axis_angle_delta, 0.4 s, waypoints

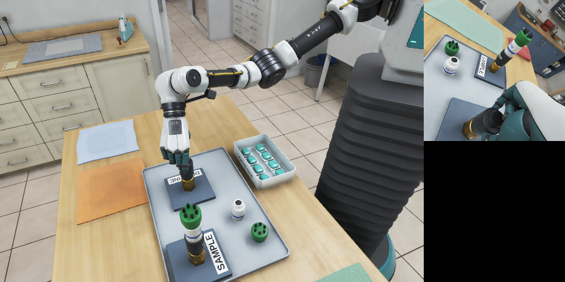R 549 -487 125, -1 0 -100, 83 56 -1, 22, tips 14 20 124, 15 72 125, 7 43 71, -10 41 64, -21 39 57. Base. Camera 970 -123 656, -65 -42 -64, -51 86 -5

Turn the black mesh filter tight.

position: -0.1 0.0 0.0; rotation: 0.00 -0.01 -1.00 41.1; gripper: 0.7; thumb: 0.3 2.0 -0.4; index: 0.2 -1.9 -0.5; middle: 0.0 0.0 -0.5; ring: 0.0 0.0 -0.5; little: 0.0 0.1 -0.3
base: 0.0 0.0 0.0
